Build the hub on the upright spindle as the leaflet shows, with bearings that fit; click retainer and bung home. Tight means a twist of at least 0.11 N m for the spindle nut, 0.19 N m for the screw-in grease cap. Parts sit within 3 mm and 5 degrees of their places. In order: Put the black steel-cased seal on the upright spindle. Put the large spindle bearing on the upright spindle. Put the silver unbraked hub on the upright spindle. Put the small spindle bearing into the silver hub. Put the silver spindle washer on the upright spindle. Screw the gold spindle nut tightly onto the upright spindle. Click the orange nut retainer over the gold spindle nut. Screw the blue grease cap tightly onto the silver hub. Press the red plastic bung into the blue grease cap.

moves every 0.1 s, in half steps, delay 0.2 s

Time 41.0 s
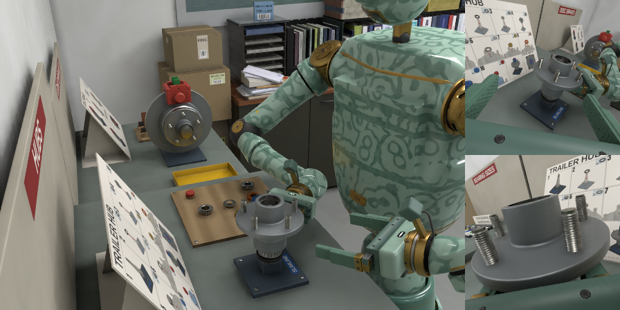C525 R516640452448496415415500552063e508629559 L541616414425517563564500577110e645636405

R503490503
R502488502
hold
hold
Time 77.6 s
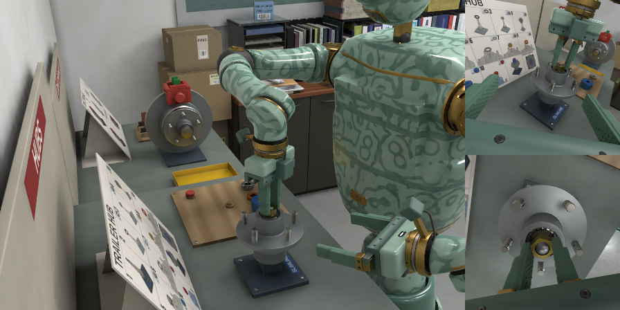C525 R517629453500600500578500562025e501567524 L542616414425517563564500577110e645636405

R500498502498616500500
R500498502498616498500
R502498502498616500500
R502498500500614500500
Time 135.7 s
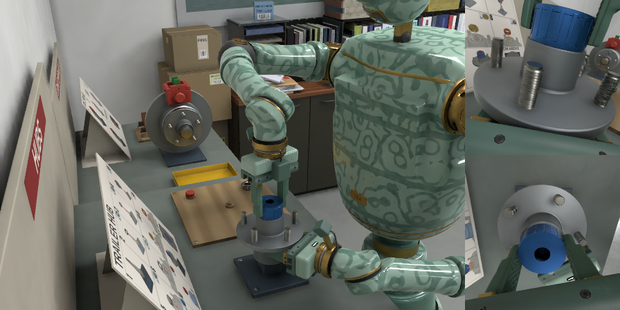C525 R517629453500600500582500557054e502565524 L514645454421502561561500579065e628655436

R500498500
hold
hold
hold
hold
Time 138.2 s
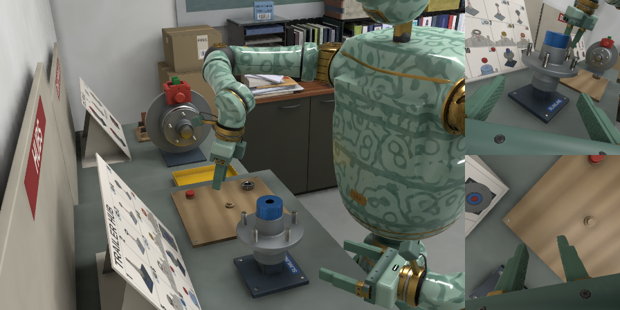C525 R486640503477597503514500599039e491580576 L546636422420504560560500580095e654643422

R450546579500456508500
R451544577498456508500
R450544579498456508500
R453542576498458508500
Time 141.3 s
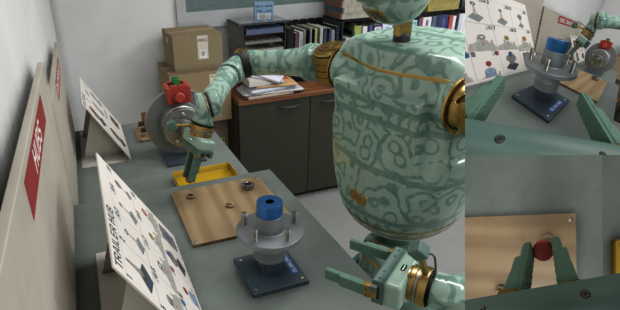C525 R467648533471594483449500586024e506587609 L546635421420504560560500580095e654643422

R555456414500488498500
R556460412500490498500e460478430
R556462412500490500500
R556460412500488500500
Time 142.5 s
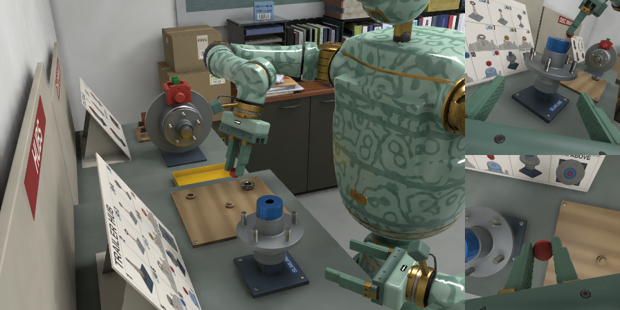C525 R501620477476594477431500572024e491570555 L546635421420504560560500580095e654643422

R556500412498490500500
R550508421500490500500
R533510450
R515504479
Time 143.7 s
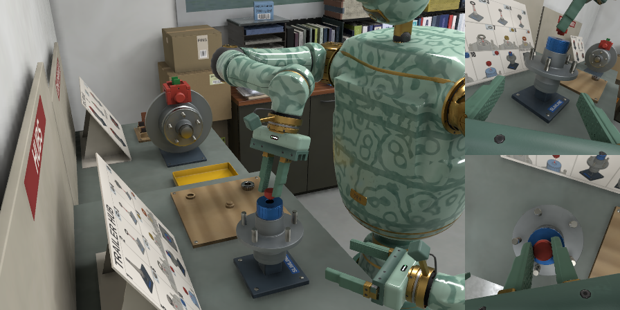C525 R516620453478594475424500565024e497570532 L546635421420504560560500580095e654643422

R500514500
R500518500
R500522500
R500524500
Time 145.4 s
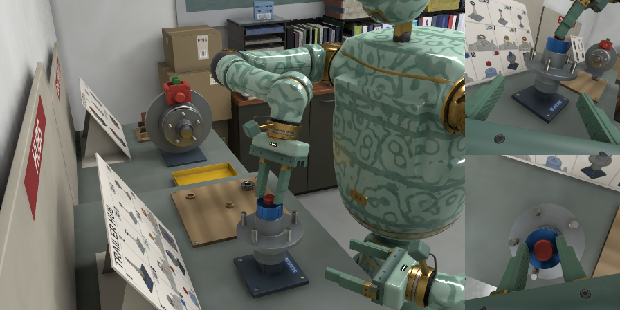C525 R516623453479594474424500565036e496572532 L546635421420504560560500580095e654643422

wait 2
R502460511500500500534
R507424526
R515428556
R517452581
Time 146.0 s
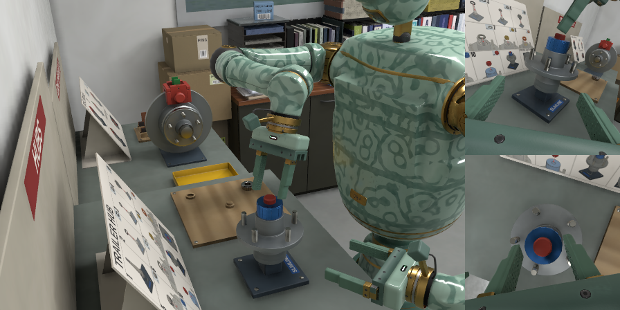C525 R517615455478594474424501565070e496566534 L546635421420504560560500580095e654643422

R519464592502500500500
R520470588
R513484556
R506496522
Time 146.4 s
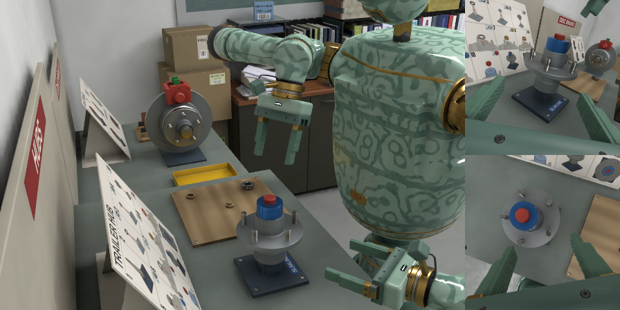C525 R520606473478594474424500565070e494557549 L546635421420504560560500580095e654643422

hold
R500500500
hold
hold
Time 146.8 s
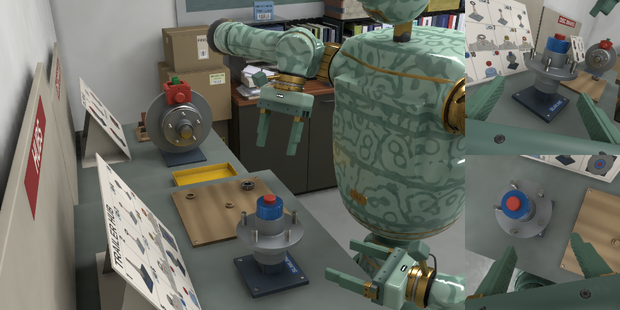C525 R521605476478594474424500565070e494556551 L546635421420504560560500580095e654643422

hold
hold
hold
hold
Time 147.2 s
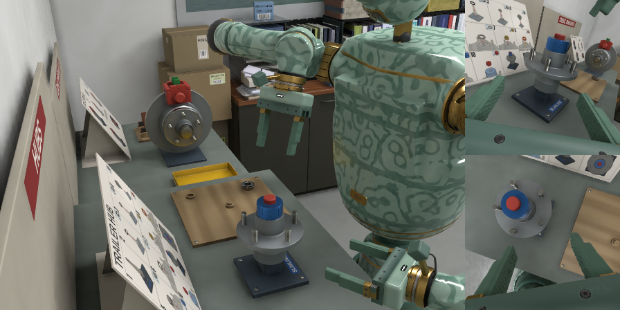C525 R521605476478594475424500565070e494556551 L546635421420504560560500580095e654643422

hold
hold
hold
hold
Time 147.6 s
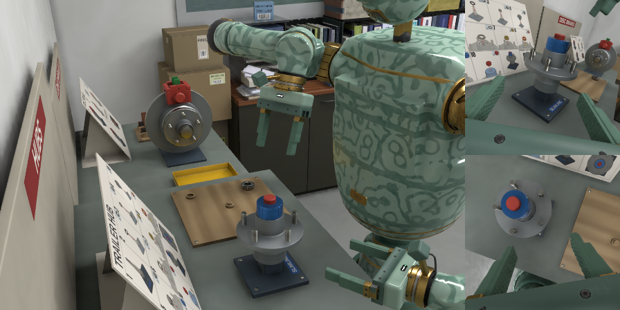C525 R521605476478594475424500565070e494556551 L546635421420504560560500580095e654643422

done
